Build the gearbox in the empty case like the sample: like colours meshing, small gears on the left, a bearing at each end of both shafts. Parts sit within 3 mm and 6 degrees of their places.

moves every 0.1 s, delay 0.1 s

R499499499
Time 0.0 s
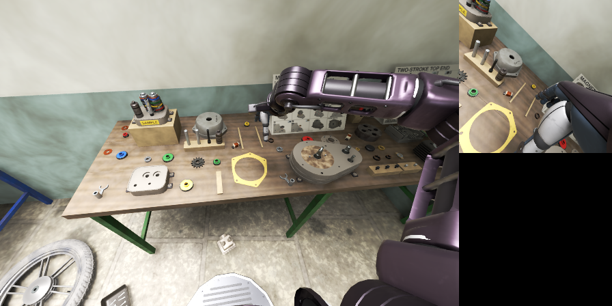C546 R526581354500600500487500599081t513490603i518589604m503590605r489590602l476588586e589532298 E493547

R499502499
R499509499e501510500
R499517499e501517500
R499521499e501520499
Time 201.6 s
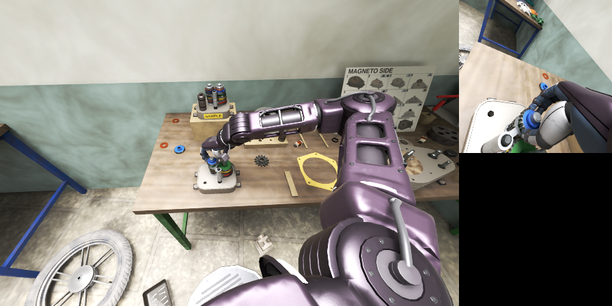C547 R485613341498600497414499551028t512519604i520559605m505559605r492535547l482535543e571552323 E471549

R499502499
hold
hold
Rt502519495i499489498m500490497r500501500
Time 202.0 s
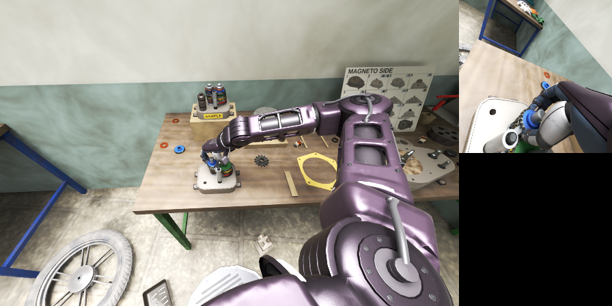C547 R485614341498600497414499551028t511519604i520559605m505559605r492535547l482535543e570552323 E471549

Rt500507499i500496499m500497499
Rt500499500i500501500m500501500r500499500
R500501499t500497500i500503500m500503500r500499500
Rt500496500i499505500m500505500
Rt501492500i499509500m500509500r500500503l500500501
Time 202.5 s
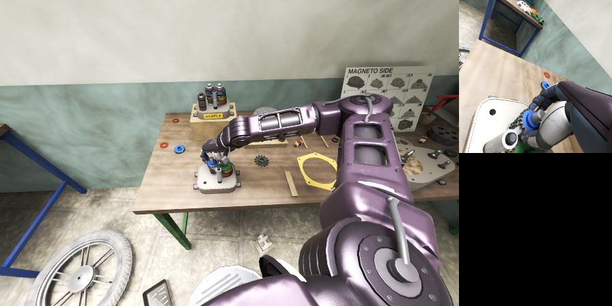C547 R485614341498600497414499551033t511516604i520561605m505561605r492535547l482535543e571552323 E471549

R499499499t501494500i500506500m500506500r500499503l500498504
Rt501497500m501503500r500499506l500499504
R499498499l500499502
R499492499l500500501
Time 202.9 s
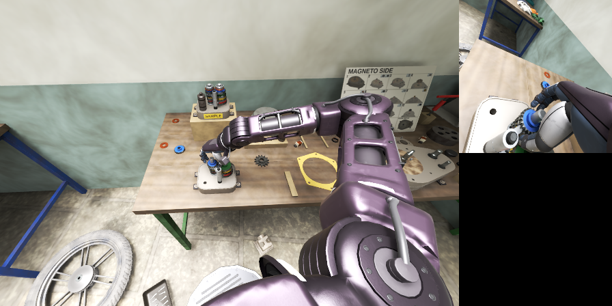C547 R485614341498600497414499551046t512510604i520568605m505568605r492534552l482533547e571552323 E471549

R499483499r500500503l501499503
R499469499r500500502l500500501
R500460499l500500501e506480496
R500469498l500500501
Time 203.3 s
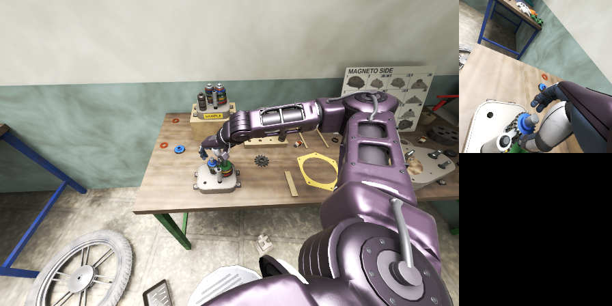C547 R485605341497600497414499551045t512510604i520568605m506568605r492534555l482533548e572548322 E471549

hold
R499498499
hold
Rl500500501
